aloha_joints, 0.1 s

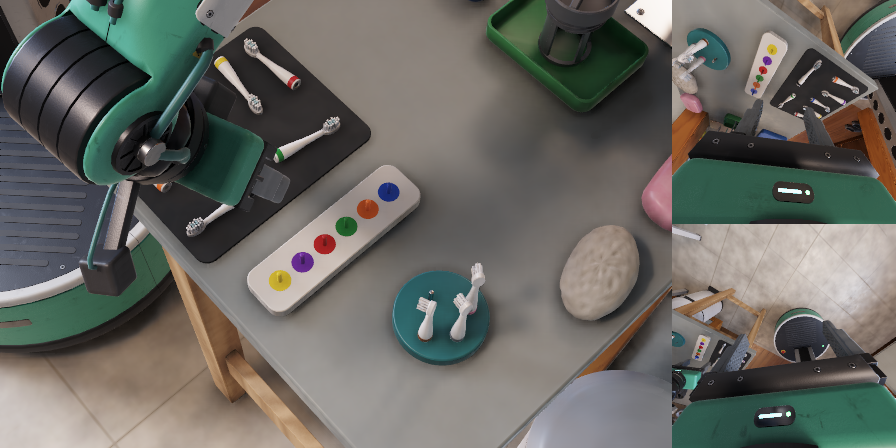R joints 102 4 -77 77 -81 106 -104, 572 84 313, 0 0 -100, 0 -100 0, 110. L joints -34 120 19 119 105 -87 14, 403 451 130, -33 25 -91, -44 -89 -9, 61. Torso joints 529. Camera 755 546 757, -44 -2 -90, -5 100 0
[-0.592, 2.098, 0.327, 2.084, 1.833, -1.511, 0.250, 0.55, 1.787, 0.065, -1.346, 1.338, -1.411, 1.849, -1.823, 1.00, 0.529]

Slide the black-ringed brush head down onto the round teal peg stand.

[-0.709, 2.201, 0.363, 2.084, 1.841, -1.503, 0.205, 0.49, 1.787, 0.065, -1.346, 1.338, -1.411, 1.848, -1.823, 1.00, 0.529]
